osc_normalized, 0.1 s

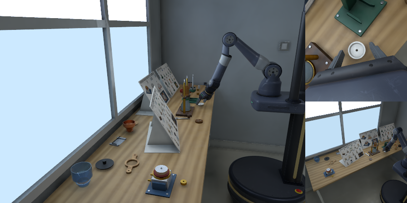R 548 -76 812, 47 -35 -81, -60 -80 0, 80. Base. Camera 374 1749 1420, 30 -90 -31, -95 -30 -4

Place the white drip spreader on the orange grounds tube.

[0.008, -0.006, -0.025, 0.000, 0.000, 0.000, -0.45, 0.000, 0.000, 0.000]
